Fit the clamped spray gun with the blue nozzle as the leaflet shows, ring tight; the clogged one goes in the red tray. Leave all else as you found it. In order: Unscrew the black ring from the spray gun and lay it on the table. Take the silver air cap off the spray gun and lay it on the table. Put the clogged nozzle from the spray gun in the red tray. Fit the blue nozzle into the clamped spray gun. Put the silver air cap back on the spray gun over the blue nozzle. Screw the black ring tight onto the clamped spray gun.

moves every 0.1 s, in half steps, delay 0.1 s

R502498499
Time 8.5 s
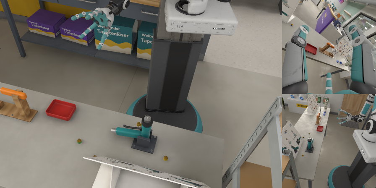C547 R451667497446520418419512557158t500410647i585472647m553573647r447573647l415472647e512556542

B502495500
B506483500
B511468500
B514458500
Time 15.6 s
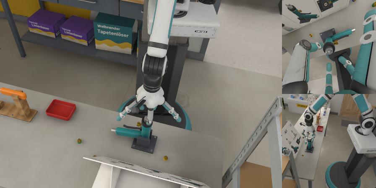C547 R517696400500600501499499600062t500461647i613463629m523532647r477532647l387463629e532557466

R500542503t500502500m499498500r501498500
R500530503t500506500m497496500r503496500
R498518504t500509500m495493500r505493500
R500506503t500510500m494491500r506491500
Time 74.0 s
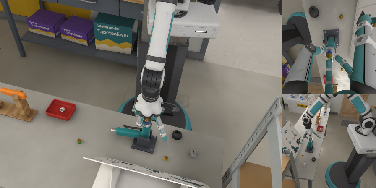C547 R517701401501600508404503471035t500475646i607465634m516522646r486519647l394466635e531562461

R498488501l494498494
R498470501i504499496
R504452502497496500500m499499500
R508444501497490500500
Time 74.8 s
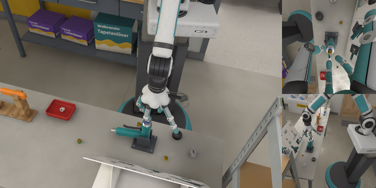C547 R525689399501600507410504456042t500471646i613463629m517523646r483523646l392465634e536556467

R562528486499466498500
R558534487496466498500
R553536488496466498500
R549536489497466497500
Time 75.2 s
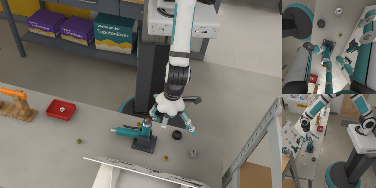C547 R538696395500600505424503435044t500470646i613463629m518525646r482524646l392465634e542559462

R547538491497464497500
R545540490497464497500
R545540490496466498500
R543540492496466498500
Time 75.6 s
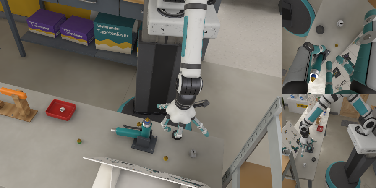C547 R548705393500600504445503417044t500470646i613463629m518525646r482524646l392465634e547565457

R543542492497464500500
R545542490497464500500
R545546490496466498500
R546550489496466498500
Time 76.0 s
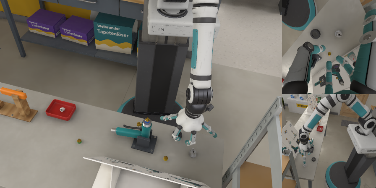C547 R557714390500600502466502406044t500470646i613463629m518525646r482524646l392465634e551570453

R545554490499466498500
R545556490499468498500
R537552491497474500500
R524540495497482500500
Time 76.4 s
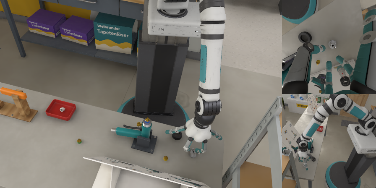C547 R568728387500600501492501400044t500470646i613463629m518525646r482524646l392465634e558582446

R513524499499490498500
R504508502499496498500
hold
R497498503
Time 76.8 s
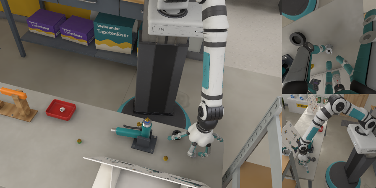C547 R570731387500600500497500400044t500470646i613463629m518525646r482524646l392465634e560585445

hold
hold
R498512501
R497528500
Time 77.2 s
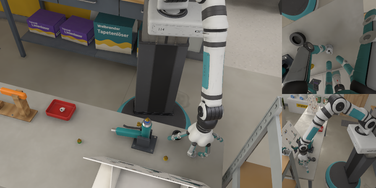C547 R570732387500600500497500400044t500470646i613463629m518525646r482524646l392465634e560586445

R498536501
R498532501t500501500m500499500r501499500
R497524503t500505500m498496500r503496500
R497514503
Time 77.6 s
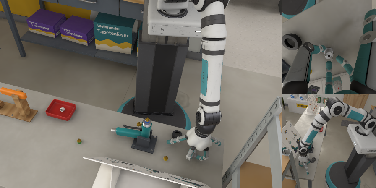C547 R570739387500600500497500400041t500472646i613463629m517524646r483523647l392465634e560591442

R498506501t500505500m497497500r503496500
Rt500505500m497497500r503496500
Rt500505500m497497500r503496500
Rt500505500m497496500r503496500
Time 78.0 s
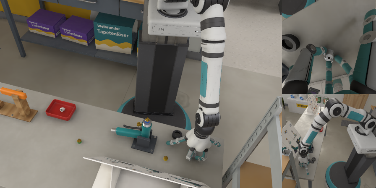C547 R570741387500600500497500400029t500478646i613463629m514520646r487518647l392465634e560592442

Rt500505500m497496500r503496500
Rt500505500m497496500r503496500
R497496503t500499500m497496500r500499500
R497480503500498500500t500502498m499498499r502498498
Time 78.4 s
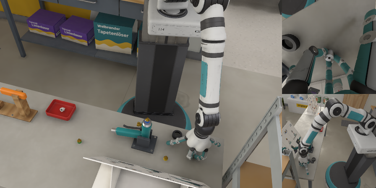C547 R570740387500600500497500400023t500482647i613463629m512517647r489516648l392465634e560592442

R495460504500494500500t500507496i497501503m497496497r504495496l497499497
R487438506500486500500t500512494i494502505m496494495r506493495l501500500
R475424508500478500500t500509496i494502505m497495497r504494497l504501503
R462418512500470500500i494502505l504501503
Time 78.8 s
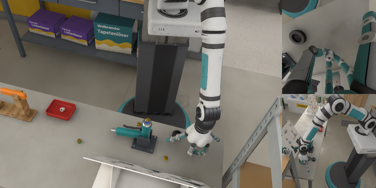C547 R567728388500600500507500400021t500482646i608465633m511516646r489515646l396466637e558582446

R454422514500466500500i494502505m496494497r504493497l503501502
R447430515500466500500t500509495i494502505m495493496r505492496
R445438516501466502500t500510495i494502504r506491495
R442442516501464502500i494502504l498499499
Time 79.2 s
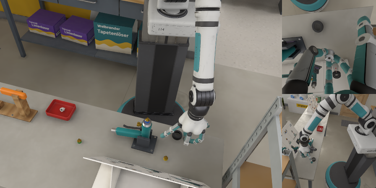C547 R558715390500600499529499404021t500482646i602467638m511516646r489515647l403468642e553572452

R442446516500464500500i493502504
R441450517500466500500i493502504m494493496
R438452517501466502500i493502504l499500499
R435454520501466502500
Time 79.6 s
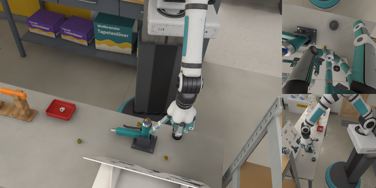C547 R544702394500600499556499417021t500482646i593470643m511516646r489515647l401468640e544561460

R432456519500466500500i496501502l501501501
R425458520500466500500m495493496l503501502
R421460521501466502500
R426472522501472502500l500499500
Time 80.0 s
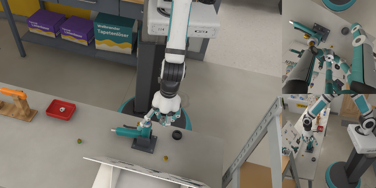C547 R530694397500600499573499432021t500482646i590470645m511516646r489515647l402468641e539557465

R436486518500478500500r505491495l500500499
R455502512500486500500
R475512508501492502500
R490510504501496502500l504502502
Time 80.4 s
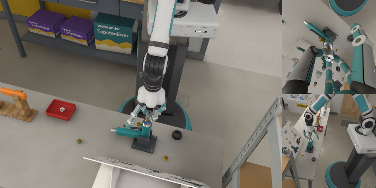C547 R518693400500600500583500444021t500482646i590471645m511516646r489515647l404469641e533555468

Rr506492495l506502503
hold
Rl504501502
R500500503
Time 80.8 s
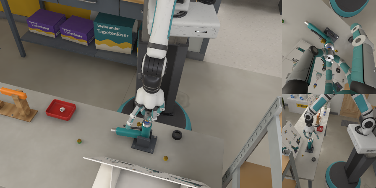C547 R517693400500600500583500445021t500482646i590471645m511516646r489515647l409471644e533556468

R500512503
R500526503
R498528501
R498522501
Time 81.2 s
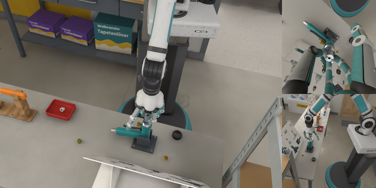C547 R517698401500600500583500445021t500482646i590471645m511516646r489515647l410471645e532558465

R498514501
R500510503
hold
hold
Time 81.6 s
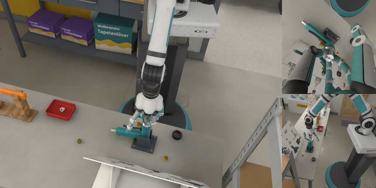C547 R517701400500600500583500445021t500482646i590471645m511516646r489515647l410471645e532559464

hold
Rt500505498m497496498r503496498
Rt500499500m500499500r500499500
Rm500501500r500501500
Rm500501500r500501500
Rt500500499m501501500r499501500
Rt500499500m501501500r499501500
Rt500495500i501500499m503504500r497504500l498500499
Rt500491500i512496493m505507500r495507500l488496493
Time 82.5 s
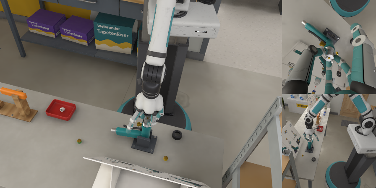C547 R517701400500600500583500445027t500479647i590471645m513518647r487517647l410471645e532559464

Rt500491500i513496492m505507500r495507500l484495491
Ri513496492m503504500l485495490
Ri512496491l488496491
Ri509497493l496498496
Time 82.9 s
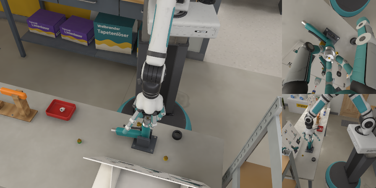C547 R517701400500600500583500445043t500470647i605466636m517524647r483524647l394466635e532559464

R500488503i507498494l493498494
R500468503i504499496l496499496
R503450503500496500500l497499497
R508440503500490500500
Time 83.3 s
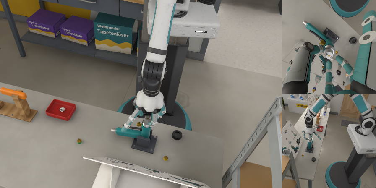C547 R518695401500600500584500445043t500470647i612464630m517524647r482524647l388464630e533556467

R522450507500484500500t500497500m502503500r498503500
R540472513500478500500t500493500m504506500r496506500
R557496517500472500500t500492500m505507500r495507500
R564516519500466500500
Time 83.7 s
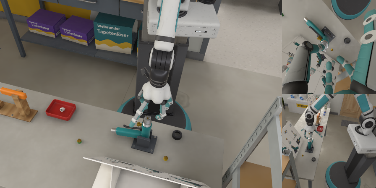C547 R526688403500600500592500460055t500464647i612464629m520528647r479529647l388463629e537551472

R562532520500464500500
R557538517500462500500
R550540515502462499500
R544544514500462497500
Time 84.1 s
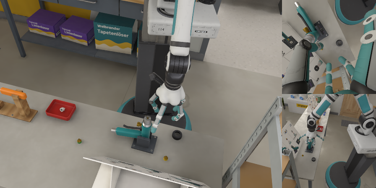C547 R539696406499600500599501487061t500461647i612464629m522531647r477531647l388463629e542553469

R540548513499462498500
R537548513499464498500
R535552512500464500500
R532556512500462500500
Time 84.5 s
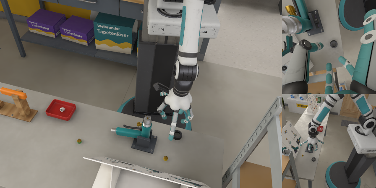C547 R546706408500600500599500512061t500461647i612464629m523531647r477531647l388463629e545557465

R529560509499462498500
R525562507499464498500
R522568507500464500500
R517574507500464500500
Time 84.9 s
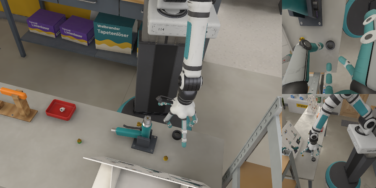C547 R554722410500600500590500543061t500461647i612464629m523531647r477531647l388463629e550568455

R511568506499470498500
R504554505499480498500
R500532503497490500500
R498512501
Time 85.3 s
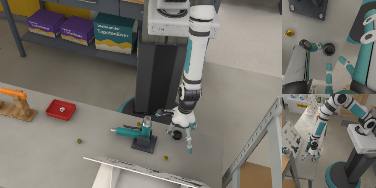C547 R555734410500600500582500557061t500461647i612464629m523531647r477531647l388463629e552576449

hold
R498498501500500500500
hold
R498506501
R497522503
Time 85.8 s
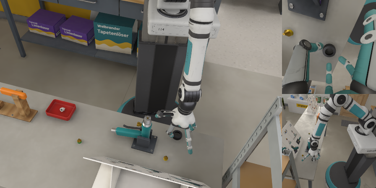C547 R555735410500600500582500557061t500461647i612464629m523531647r477531647l388463629e552577448

R497530503t500503500m498497500r503496500
R497526503t500507500m496494500r505493500
R498514501t500510500m494492500r506491500
Rt500505500m497496500r504495499
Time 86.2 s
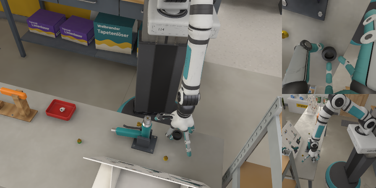C547 R555741411500600500582500557052t500466647i612464629m520528647r480527647l388463629e552582445

Rt500505500m497496500r503495499
Rt500505498m497496498r503495498
Rt500516492i499500502m491488493r509487493l504501504
R497488503500498500500t500526485i496501503m486481488r515481487l506502505
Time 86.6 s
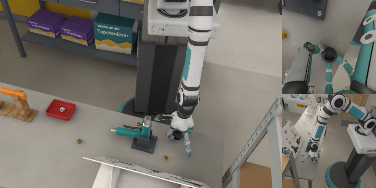C547 R555741410500600500582500557041t500471646i612464629m517524646r483522647l388463629e552582445

R497470503i494502505r515481487l506502505
R496444501500494500500t500525486i494502505m486480488r515481487l506502505
R493422501500490500500t500526485i494502505m485479487r516480487l506502505
R486408499500484500500i494502505l506502505
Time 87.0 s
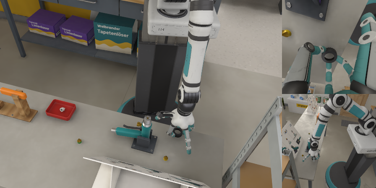C547 R555732410500600500580501560039t500473645i607465634m517523646r484521646l395466635e551573451

R479402497500480500500i494502504l506502504
R469402492502478499500i494502504l505502503
R460404490502476499500i494502504
R447410488500476500500i493502504m485480487l505502503
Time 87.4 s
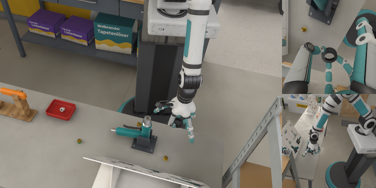C547 R551714409500600500571500570038t500473645i600467639m517523646r484521646l401468640e548562459

R437418486500476500500t500525485i493502504r516481487l505502503
R426428482501476502500i493502504l505501503
R416440480501478502500
R415456478500480500500
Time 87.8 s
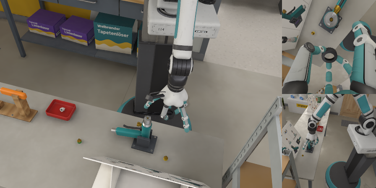C547 R538696406500600499557500582039t500473645i592470644m517523646r484521646l406470643e542553469

R419472480500484500500
R432490485501488502500t500526485m484479486r517480486
R452506491501492502500
R475512495500496500500
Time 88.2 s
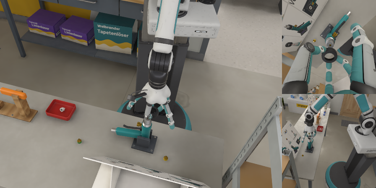C547 R519690401500600500546500589038t500473645i590471645m517523646r484521646l408470644e534554470

hold
R498500501498500501500
hold
hold
